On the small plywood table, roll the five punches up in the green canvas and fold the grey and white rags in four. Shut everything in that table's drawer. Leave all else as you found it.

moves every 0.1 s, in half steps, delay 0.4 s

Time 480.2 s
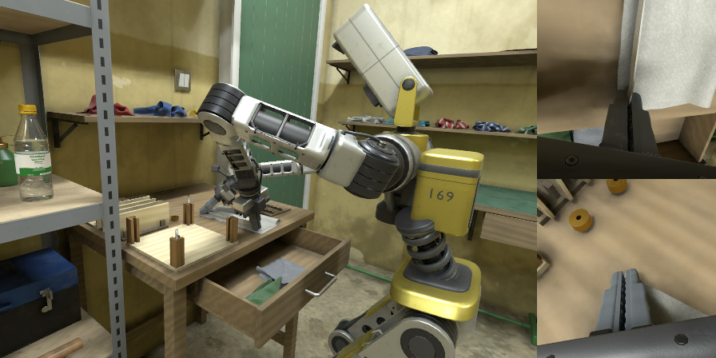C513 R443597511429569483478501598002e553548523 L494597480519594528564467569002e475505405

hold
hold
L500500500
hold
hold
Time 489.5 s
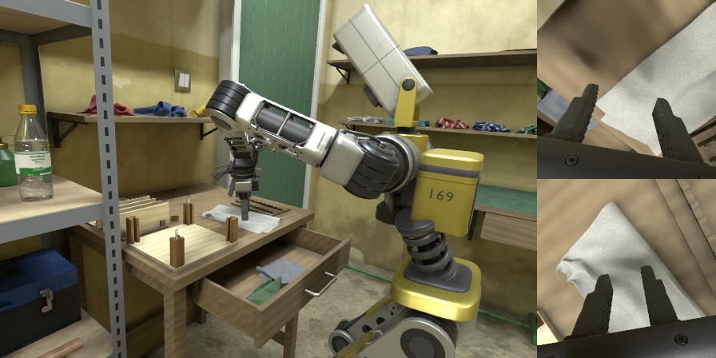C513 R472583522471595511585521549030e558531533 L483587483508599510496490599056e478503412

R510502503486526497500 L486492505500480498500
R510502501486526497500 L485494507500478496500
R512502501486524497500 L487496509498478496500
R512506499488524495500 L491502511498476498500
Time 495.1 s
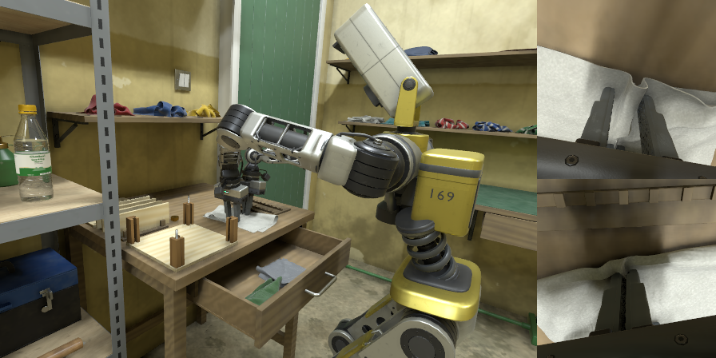C513 R482599517492599487587500451002e558541531 L473599500508599514415499552017e481514428

L500510498498500500495
L500510498498500498495
L500510498498500498495
R500510500
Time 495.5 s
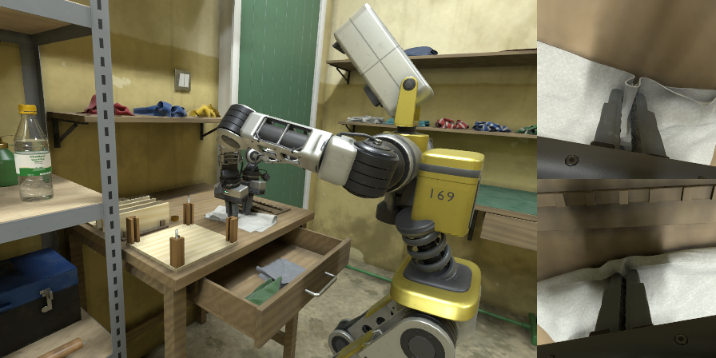C513 R482599517492599487587500451002e558541531 L472599500507599515414499552009e481514427

hold
hold
L502512498
R500508502
hold
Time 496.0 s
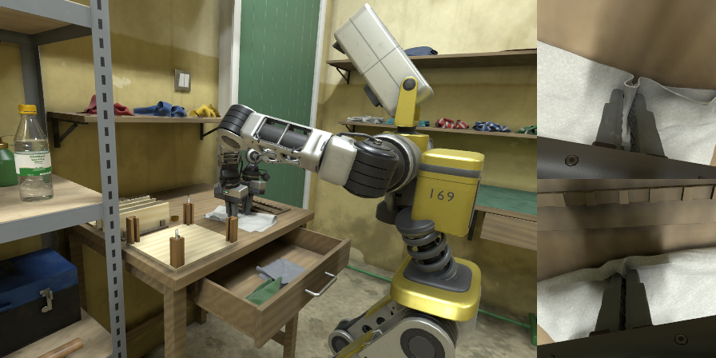C513 R482599517492599487587500451002e558541531 L472599500508599514414499552009e481515428

hold
R500510500
hold
L502510498
hold
R500508502
L502512498
hold
hold
hold
R500510500
hold
L502510498
hold
L502512498
R500508502
hold
hold
hold
R500510500
hold
L502510498
hold
L502512498
hold
R500508502
hold
R500510500
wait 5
L502510498
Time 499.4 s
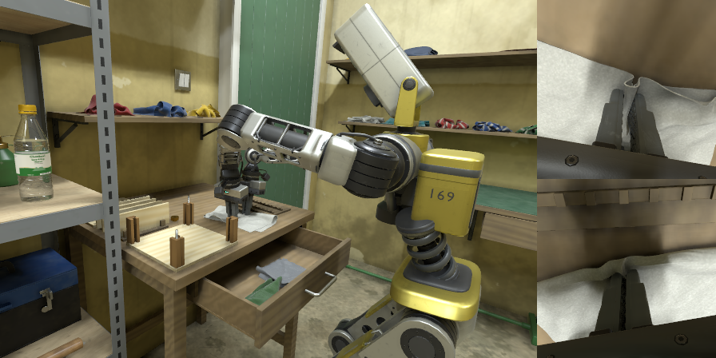C513 R482599517492599487587500451002e558541531 L472599500508599514414499552009e481514428

hold
L502512498
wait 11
R500506502 L502508498
R502504502 L502506498
R502498500 L500502498
R502494502 L500498498
R500488502498502500500 L500494498500502500500
R500482500 L502488498500502500500
R500480500 L500486498
R502480500 L500486500498502498500
R502484500 L500488500
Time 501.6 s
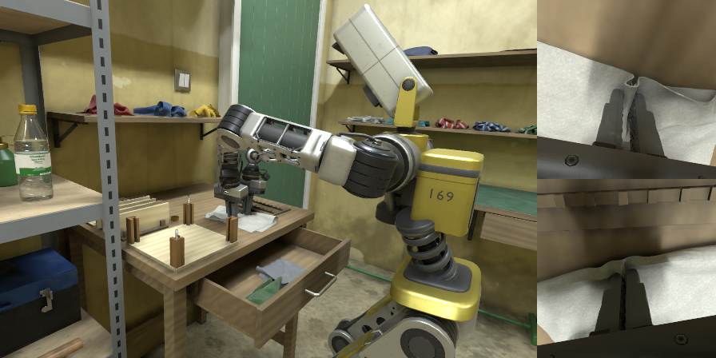C513 R483598518493599486587499450002e558541532 L472598499508599514415500552008e481514427

R500488500500502500500 L500490500
R500492502 L500492498
R500494500 L500496498
R500496500
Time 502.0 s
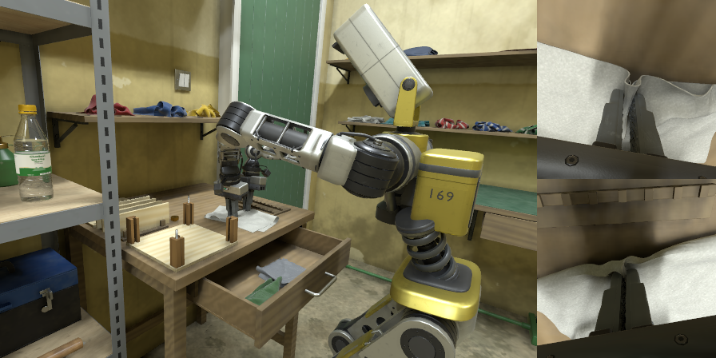C513 R483594518493599486587499450002e559539532 L472595499509599513415501553008e481513427

hold
L500500500
hold
hold
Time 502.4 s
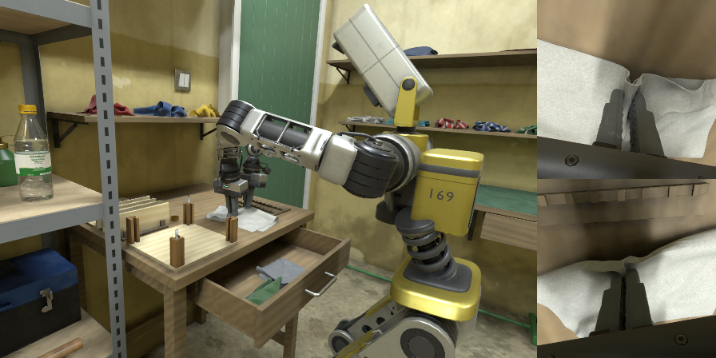C513 R483592518493599486586499449002e559538533 L473594499509599513415501553008e481512427

R500496500500500502500 L500496502
R500492500502502502500 L498490502502502502500
R500484502504504504500 L498484502504502504500
R500480500504506504500 L498480502504502504500
R500474500503506506500 L496476504503502506500
R500470502503508506500 L494472503503504506500
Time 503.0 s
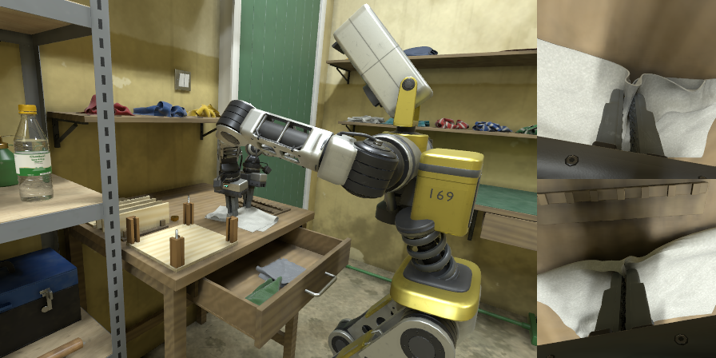C513 R483591518492599486586500449002e559538533 L472593499509599513415501553008e481511426

R500468502505508507500 L494470503505504507500
R500468502505508507500 L496470504505504507500
R498468502505508509500 L495470506505502509500
R498470504505508509500 L495470506505502509500
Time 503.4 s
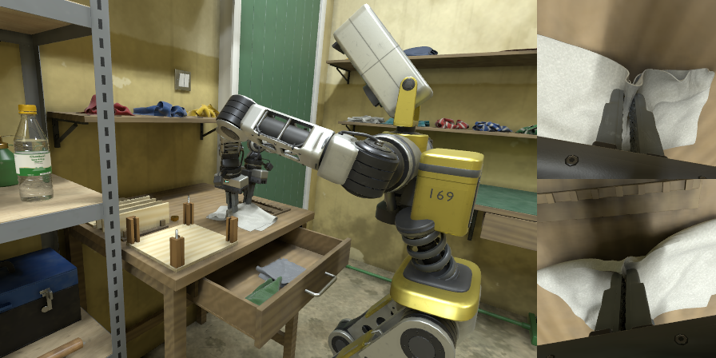C513 R483587518487599489584505445002e561535535 L472588500505599516417495555008e481508425

R495470506505506509500 L493470505505502509500
R493470507505504509500 L491472507507500509500
R493472509507502509500 L491474509507498509500
R493474509507502509500 L491474509507498509500
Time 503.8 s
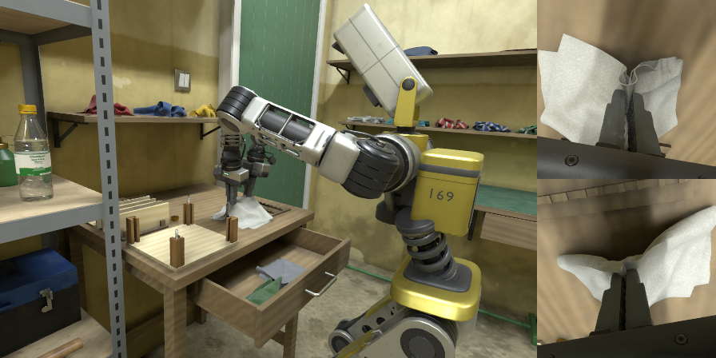C513 R483580518481598494580512441002e563532537 L471582501500598520418489557005e482503423

R491474509507502511500 L491474511507498511500
R491474509507502511500 L491474509507498511500
R491474511507502509500 L491474509507498511500
R491474511507502509500 L491474509507498509500
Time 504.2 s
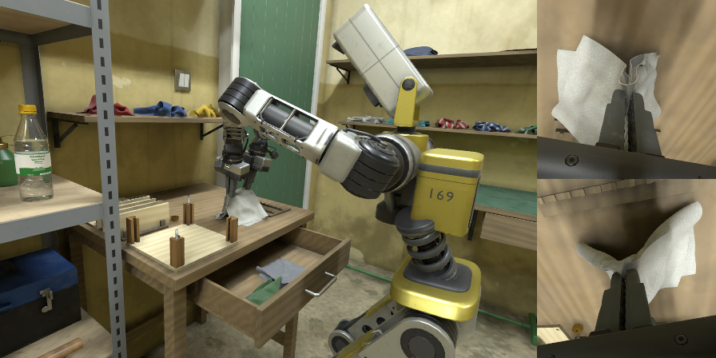C513 R481573520475597500577520439002e564529539 L469576503493597524419480556005e483499421

R491478509507502509500 L493478509505498509500
R493482507505502507500 L493482509505498507500
R495486506504500504500 L495486508504500504500
R496490504504500504500 L496490504504500504500
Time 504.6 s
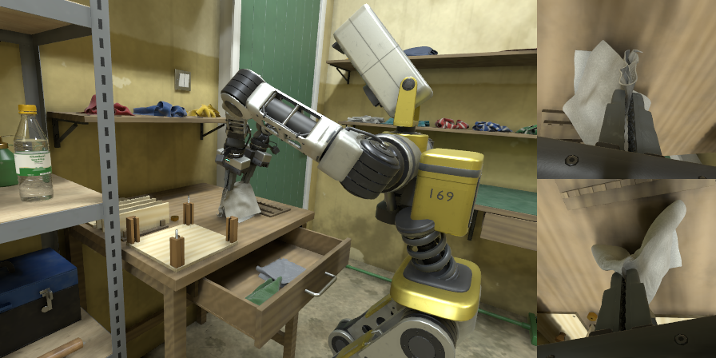C513 R479567522467594506574530439002e565527539 L467569505485594530420470553005e485495421

R498494502
hold
hold
L500500500
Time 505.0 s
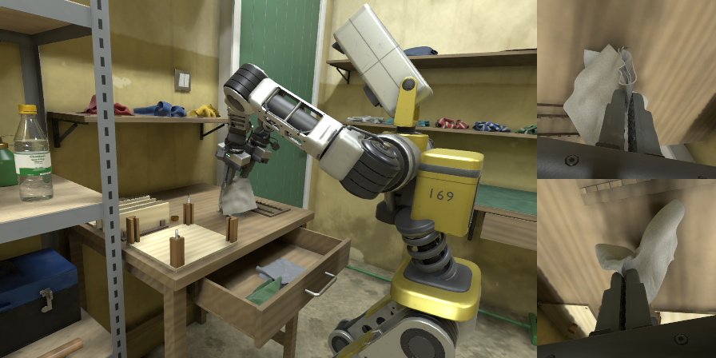C513 R478564524463593509572534440002e566526540 L466566506481593532421466551005e486493420

hold
hold
hold
hold
